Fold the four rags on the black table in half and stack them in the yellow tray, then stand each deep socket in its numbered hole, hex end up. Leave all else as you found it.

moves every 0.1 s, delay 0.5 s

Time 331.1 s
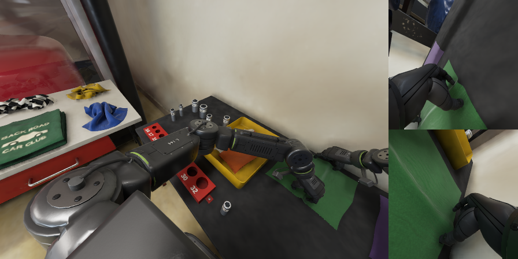C544 R643626329528594520442500581042t512501604i512574606m505536562r492534555l482533550e608569241 L598625296521597515441500581023t511485604i513437605m506463561r492466554l482467549e504576321 E536544

Rt501512501i500486502m500500498r500500499l500500499 Lt501501500i500499500m500500501
Rt501519500i501480501m500500497r500500497l500500498 Lt501502500i500498500l501500501
Rl501500498 L500504501
R499503499m500500497l501500498 Lt502502500
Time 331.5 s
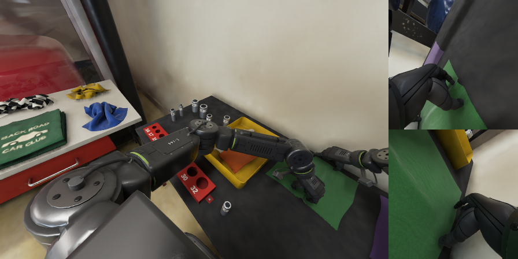C544 R643626329528594520442500581048t512499604i513583605m505536562r492534555l482533550e608569241 L598625296521597515441500581023t511485604i513436605m506463561r492466554l482467549e504576321 E536544

Rt502514499i502485499m500500497r500500498l501501498 L500503501t502503501i500497501
Rt502513498i502484498r500500498l500500498
Rt502513498i502484498m500500497r500500498l500500498 Lt502503501
R500504499t502511498i502486498r500500498l500500498 Li500496500
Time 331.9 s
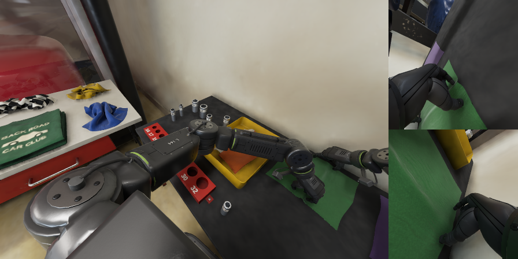C544 R643626329528594520442500581040t512503605i512577606m505536560r492534554l482533549e608569242 L598625296521597515441500581023t511485604i512436605m506463562r492466555l482467550e505576321 E536544

Rt501506499i501490498 Lt502503500i500497500
Rt500500501i501493499m500500501r499500500l500500501
Rt499493501i500499500m500500505r500500503l500499502 Lt503504500
Rt499489502i500503501m500501506l500500504 L499503500i500497501
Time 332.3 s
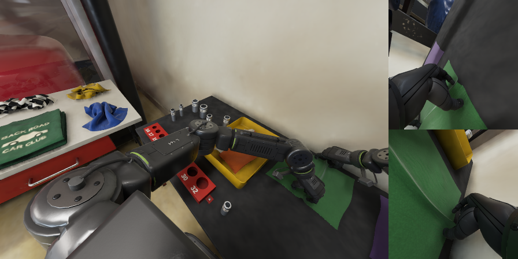C544 R643626329528594520442500581021t512517604i512566605m505537557r492534551l483533546e608569242 L598625296521597515441500581023t512485604i513436605m506463562r492466555l482467550e505576321 E536544

Rt499487502i500504501m500500505r500500502l500500503
Rt500487502m500500502r500500502
Rt500488501i500504501m500500502l500500502 L500504500
Rt501488501i501505501r500500502
